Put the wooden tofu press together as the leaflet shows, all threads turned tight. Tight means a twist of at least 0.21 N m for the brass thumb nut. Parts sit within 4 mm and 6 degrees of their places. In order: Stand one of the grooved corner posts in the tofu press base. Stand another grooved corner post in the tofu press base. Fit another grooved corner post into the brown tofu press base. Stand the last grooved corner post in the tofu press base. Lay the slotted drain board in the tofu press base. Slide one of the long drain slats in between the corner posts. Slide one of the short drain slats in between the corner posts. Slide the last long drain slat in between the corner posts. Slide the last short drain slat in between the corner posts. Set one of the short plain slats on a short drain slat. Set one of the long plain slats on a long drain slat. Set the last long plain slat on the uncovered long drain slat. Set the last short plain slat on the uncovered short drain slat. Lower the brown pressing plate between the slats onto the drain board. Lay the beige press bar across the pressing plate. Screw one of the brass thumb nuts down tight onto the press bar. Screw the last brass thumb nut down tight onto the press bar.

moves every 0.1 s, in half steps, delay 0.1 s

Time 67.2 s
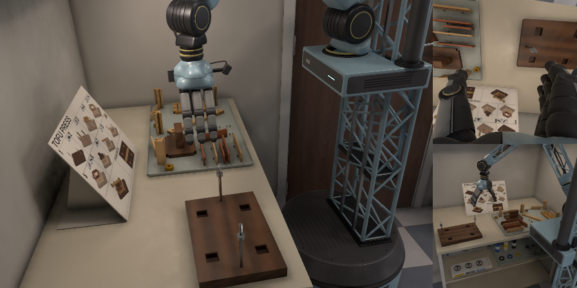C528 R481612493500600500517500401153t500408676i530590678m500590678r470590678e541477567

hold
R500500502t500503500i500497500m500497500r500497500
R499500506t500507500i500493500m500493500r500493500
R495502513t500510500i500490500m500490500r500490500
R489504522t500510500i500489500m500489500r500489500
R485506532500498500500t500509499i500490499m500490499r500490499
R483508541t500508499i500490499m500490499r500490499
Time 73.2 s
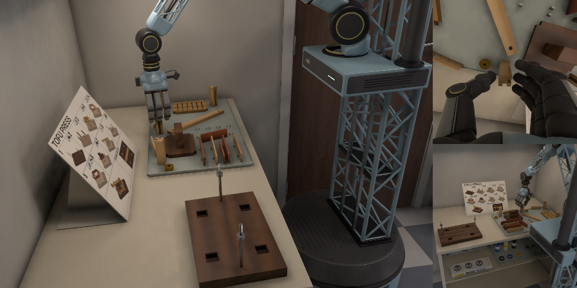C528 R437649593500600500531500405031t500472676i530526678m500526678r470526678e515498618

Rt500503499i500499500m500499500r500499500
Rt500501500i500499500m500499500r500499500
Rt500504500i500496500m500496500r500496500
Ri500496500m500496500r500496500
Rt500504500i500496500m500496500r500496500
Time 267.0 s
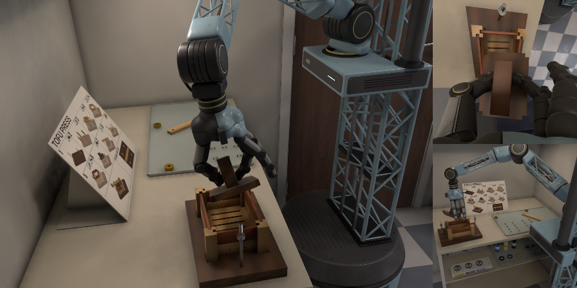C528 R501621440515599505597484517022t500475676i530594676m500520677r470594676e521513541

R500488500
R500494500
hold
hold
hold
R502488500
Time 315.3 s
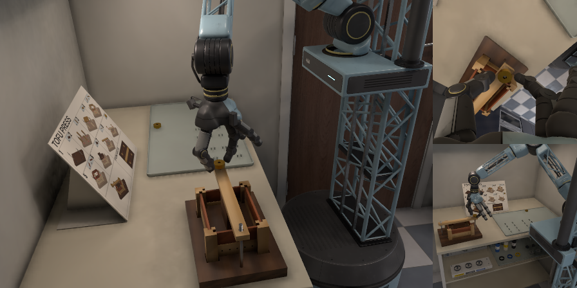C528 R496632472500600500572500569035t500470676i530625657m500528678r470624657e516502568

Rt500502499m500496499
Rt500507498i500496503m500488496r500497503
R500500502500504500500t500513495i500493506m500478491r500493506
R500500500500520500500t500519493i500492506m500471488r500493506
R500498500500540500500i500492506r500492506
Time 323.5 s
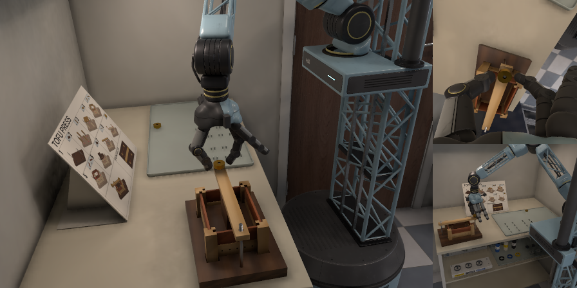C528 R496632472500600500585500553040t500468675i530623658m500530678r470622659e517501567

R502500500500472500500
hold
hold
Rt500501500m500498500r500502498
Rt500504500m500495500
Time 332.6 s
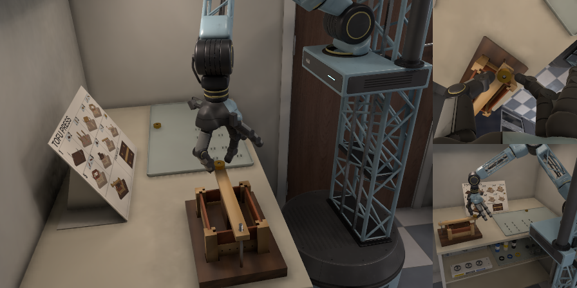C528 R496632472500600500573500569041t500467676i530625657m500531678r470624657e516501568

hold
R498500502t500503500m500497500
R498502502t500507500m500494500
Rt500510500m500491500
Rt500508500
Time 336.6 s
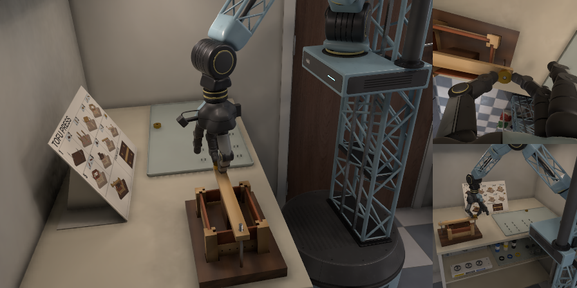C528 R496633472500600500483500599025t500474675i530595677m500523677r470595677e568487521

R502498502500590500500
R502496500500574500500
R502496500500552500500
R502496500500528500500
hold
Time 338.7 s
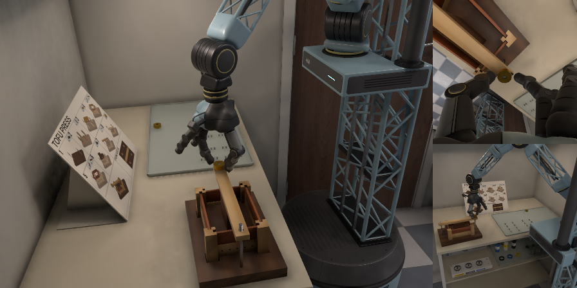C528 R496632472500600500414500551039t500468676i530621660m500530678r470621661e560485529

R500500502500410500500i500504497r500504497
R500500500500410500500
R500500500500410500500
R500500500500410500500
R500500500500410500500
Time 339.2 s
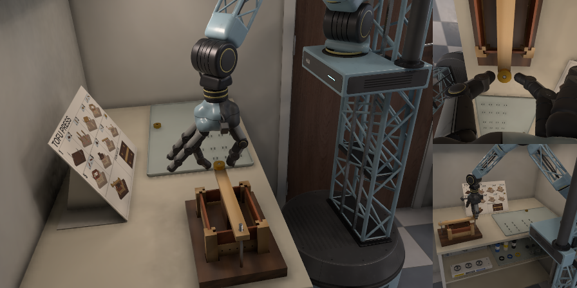C528 R496632472500600500405500470040t500467676i530625657m500530678r470624657e552485537

R500500500500412500500
R500500502500414498500
R500500500500428498500
R500500500500448500500
R500498500500474500500
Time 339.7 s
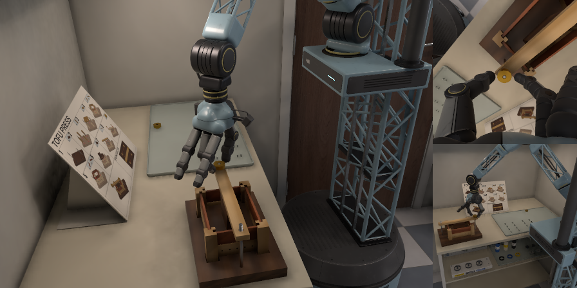C528 R495632472500600500447500415040t500467676i530625657m500530678r470624657e545486543

hold
hold
hold
R502500500t500503500m500497500
R502502500t500507500m500493500
Rt500510500m500490500
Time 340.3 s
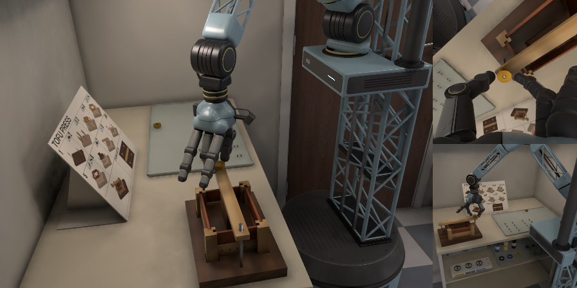C528 R496632472500600500450500414038t500468676i530625657m500529678r470624657e544486543

R500498502t500501500m500499500
Rt500505498i500499501m500492497r500498502
R500498500500502500500t500511495i500495504m500481492r500493506
R500500500500516500500t500518493i500491507m500472488
R500498500500534500500r500492506
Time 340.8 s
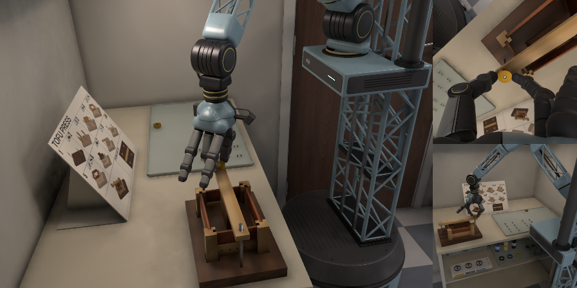C528 R496632472500600500448501415027t500474675i530622660m500523677r470621660e545486543

R500498500500556500500t500518494i500492506m500473489r500492506
R500498502500572500500i500492506r500492506
R500498502500580500500i500492505r500492505
R500500500500582502500i500492505r500492505
R500500500500580502500i500492505r500492505
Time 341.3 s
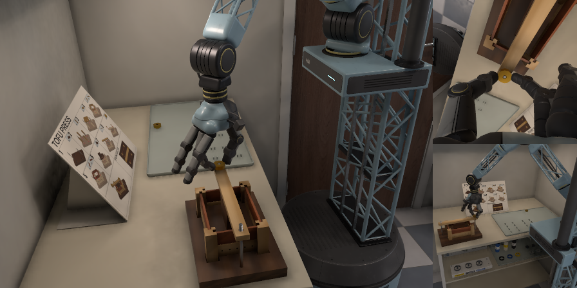C528 R496632472501600500409501459026t500474675i530609669m500523677r470609669e551485537

R500500500500580500500i500492505r500492505
R500500502500580500500i500492505r500492504
R500500502500578500500
R500500500500562500500
R500500500500546500500i500499500r500496502
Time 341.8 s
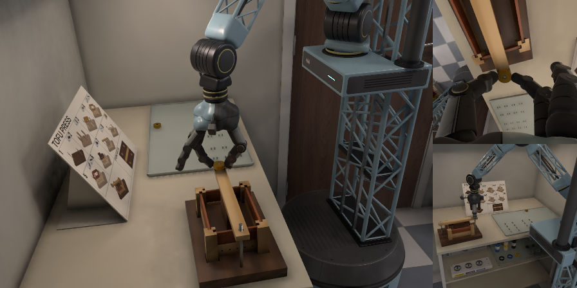C528 R496632472501600500405501530026t500474675i530599675m500523677r470598675e558485531

R500500502500538502500
R500500502500538502500
R500500500500538500500i500498501
R500500500502538500500
R500500500502536500500
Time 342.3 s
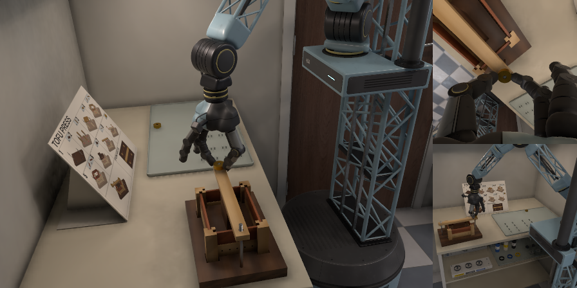C528 R496632472500600500422501562026t500474675i530597675m500523677r470595677e562485528

R500500502500536500500
R500500502500538500500
R500500502500538500500
R500500500500538500500
R500500500500538500500
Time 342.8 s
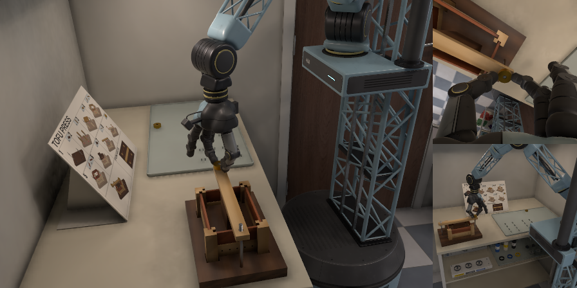C528 R496632472500600500448500585026t500474675i530596676m500523677r470595677e565486525

R500500502500538500500
R500500500502538500500
R500500502502538500500
R498500500500536500500
R498500502500538500500
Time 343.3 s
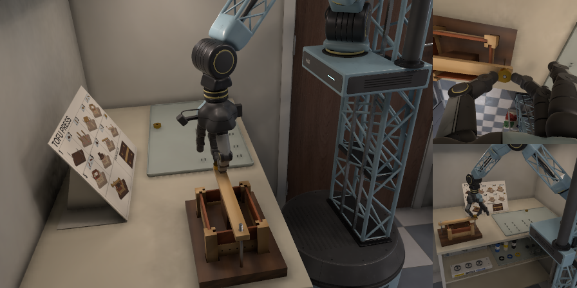C528 R496632472500600500480500598025t500474675i530596676m500522677r470595677e568487521

R500502502500538500500
R500502500500538500500
R500500500500538500500
R500502500502538500500
R502502500502538500500
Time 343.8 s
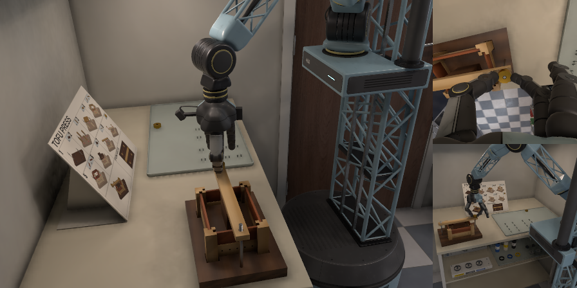C528 R496632472500600499515500599023t500475675i530596676m500522677r470595677e572489518

R502502500500538500500
R500502502500536500500
R500502500500524500500
hold
hold
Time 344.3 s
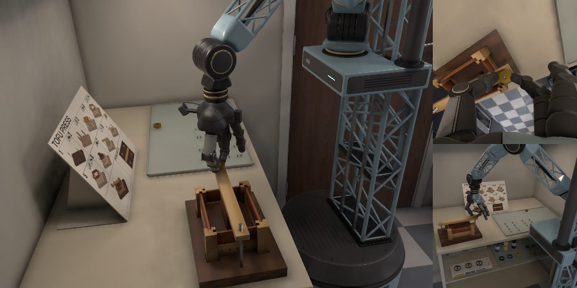C528 R496632472500600500541500591023t500475675i530596676m500522677r470595677e574490516

R500500502t500512496i500499500m500481493
Rt500504499i500499500m500493498
Rt500499500i500501500m500501500
R500500500i500501500
R500500500m500501500
Rt500499500
Rt500497500m500502500
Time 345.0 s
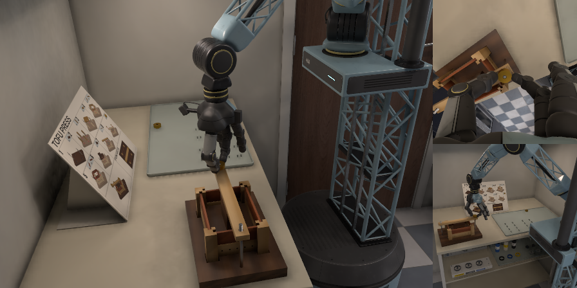C528 R496632472500600500542500591029t500472675i530596676m500525678r470595677e574489516

Rt500493500i500509495m500507500r500510495
Rt500492500i500516491m500508500r500517491
Rt500495500i500517490m500505500r500521487
R500498500i500515490r500519487
R500488502i500511491r500513490
R499478506500496500500i500510492r500509493
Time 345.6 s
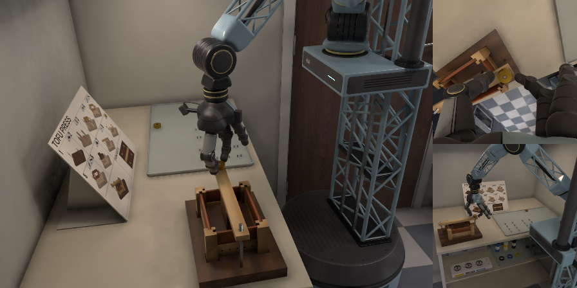C528 R496631472500600500542500591042t500466675i530617664m500531678r470619662e575489516

R491470521500484500500i500508493r500505496
R481470541500468500500
R468480565500452500500r500501499
R460490579500438500500i500503497
R459500587500432500500
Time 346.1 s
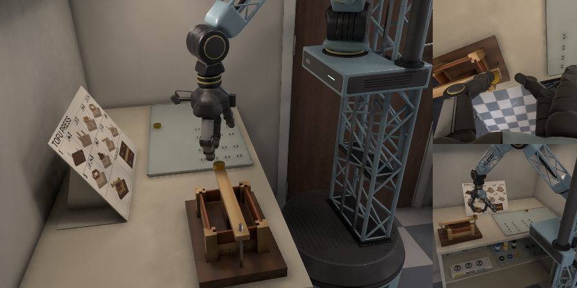C528 R490626485500600500508500600042t500466675i530621660m500531678r470623658e569483526

R458504589500430500500r500502498
R458508589500430500500
R457508587500430500500
R459512587502430500500i500504496
R461514588502432500500
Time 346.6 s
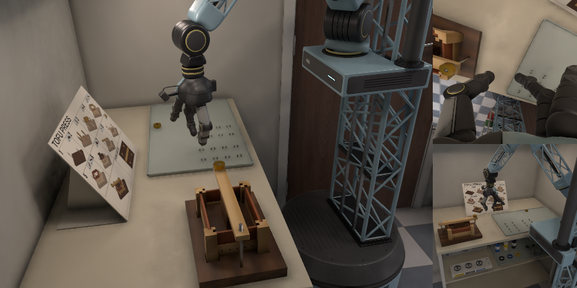C528 R478628508500600500446500584042t500466675i530622660m500531678r470623659e555479542

R461516588500432500500
R459516587500430500500i500503497
R458514589500430500500
R461516588500432500500i500503497
R461516588500432500500
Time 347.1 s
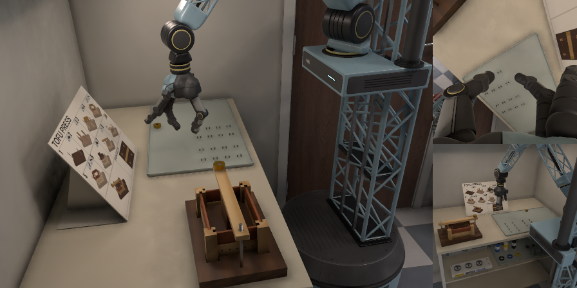C528 R468632532500600500406500535042t500466675i530621660m500531678r470623659e542479560

R459518587500430500500
R459518587500430500500i500503497
R458518589500432500500
R458516589500432500500
R459518587500430500500i500503497
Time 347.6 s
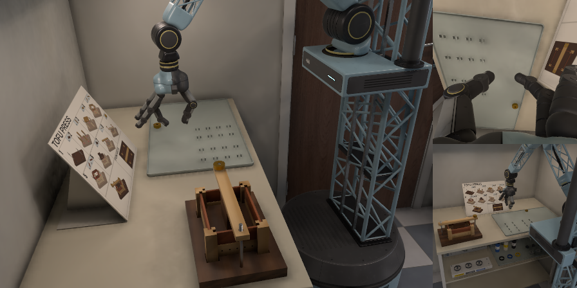C528 R457637555500600500404500471042t500466675i530620661m500531678r470623659e530482579

R461520588500430500500
R461520588500430500500i500503497
R458518589500432502500i500503497
R458520589500432502500i500506495
R459518587500430500500
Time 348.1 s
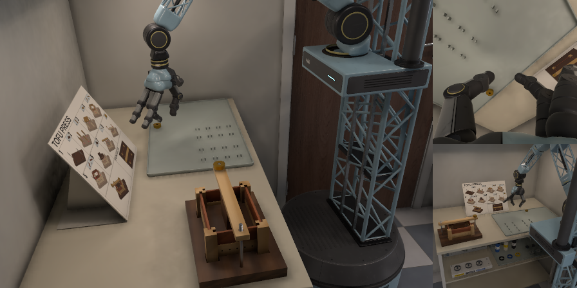C528 R446642579500600500442500419042t500466675i530618663m500531678r470623659e521488601

R461520588500430500500
R459522587500430502500
R459526587500432502500
R463532578500438500500
R468534565500448500500
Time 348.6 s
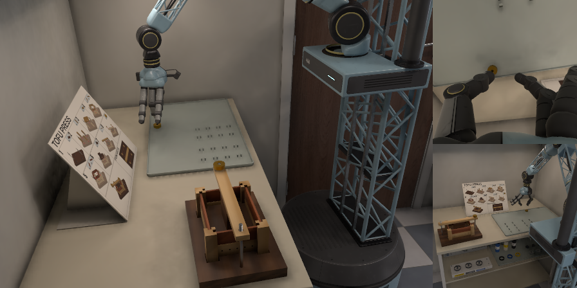C528 R435649602501600500501500400042t500466675i530624657m500531678r470623659e515499623

R481530541502468502500
R491522521502486502500
R499512504
R500506500
R500502500500500500500
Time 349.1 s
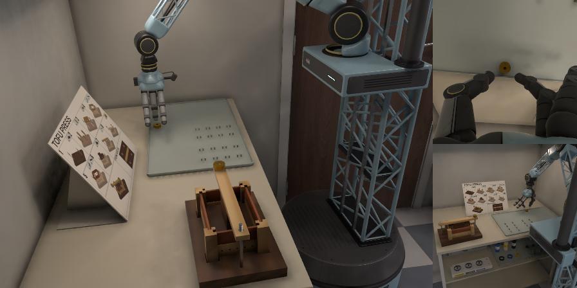C528 R432654607500600500517500401042t500466675i530624657m500531678r470623659e513504627

hold
hold
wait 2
R502510498
R502522498
R502536498
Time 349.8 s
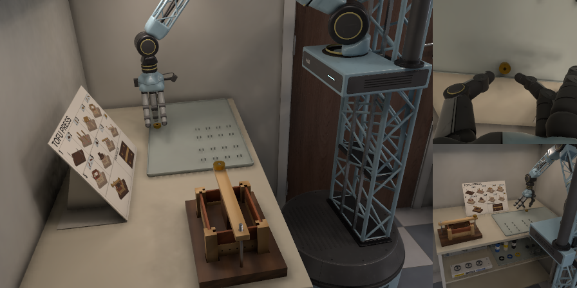C528 R433656607500600500517500401042t500466675i530624657m500531678r470623659e512505627

R502542500500502500500
R502538500
R500526500
R500512500
R500504500
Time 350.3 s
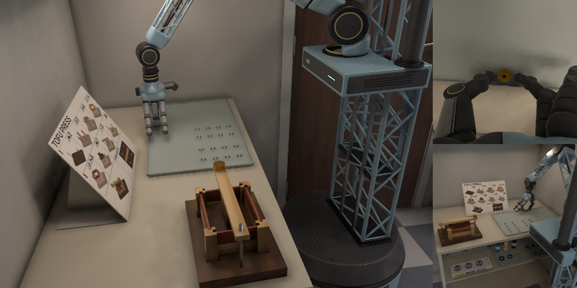C528 R433665607501600500516500401042t500466675i530624657m500531678r470623659e508510627

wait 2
R500500500t500502501m500498501r500502498
R500502500t500506501m500494501
Rt500509500m500491500
Rt500511500m500489500
Rt500503499m500495499
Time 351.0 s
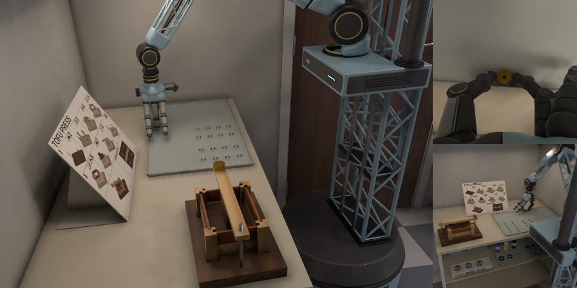C528 R433665607500600500516500401029t500472676i530624657m500525678r470622660e508510627

Rt500507497i500498502m500487495r500500499
Rt500514495i500494505m500477490r500497503
Rt500518493i500490508m500472488r500493505
Rt500518493r500493505
Rt500519493i500492506m500472488r500492506
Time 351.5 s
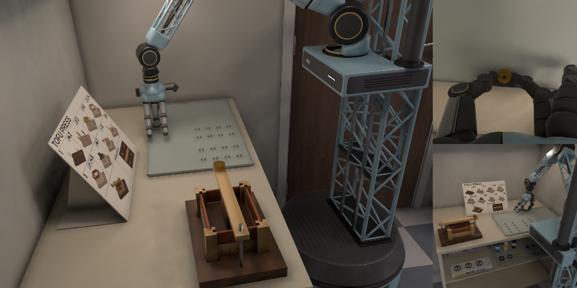C528 R433665607500600500516500401026t500474675i530616664m500523677r470614665e508510627

R500498500i500492505r500492505
R500488500i500492505r500492505
R503476497500498500500i500492505
R508458483500494500500i500492505r500493504
R514446464500488500500i500492505r500493504
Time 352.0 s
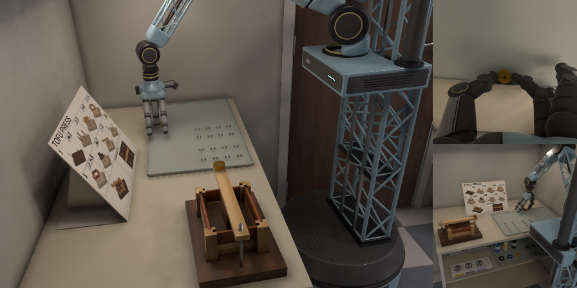C528 R434660606500600500518500402026t500474675i530605672m500523677r470605672e510507627

R524444438500480500500
R532452417500474500500
R537462404500470500500
R538468402500468500500
R540472400500468498500i500499500r500498501e511478468
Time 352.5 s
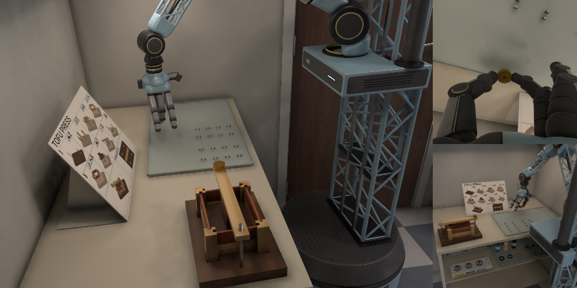C528 R442648584499600500541500409026t500474675i530599675m500523677r470599675e516496618

R538472400500468498500
R538474398498468500500
R538474400498468500500i500498501
R540476400500468500500
R538478400500468500500
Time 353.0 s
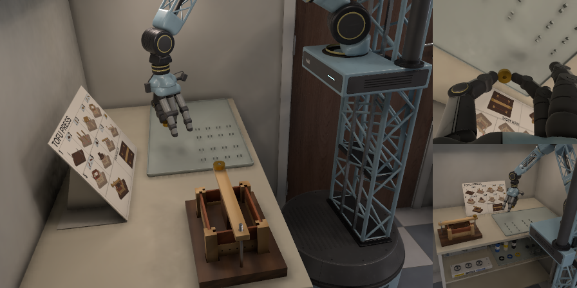C528 R452641558499600500566500425026t500474675i530597676m500523677r470598676e518492608

R538478398500468498500
R540476400498468498500
R538476400498468500500
R540478400500468500500
R538478398500468500500
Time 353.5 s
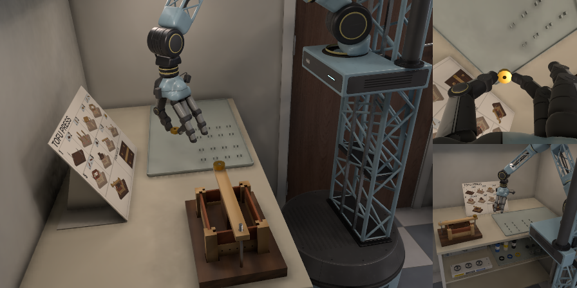C528 R462635531500600500585500448026t500474675i530596676m500523677r470598676e520490596

R538480398500468500500
R538480400498468500500
R538480400498468500500
R540480398500468500500
R540482398500468500500
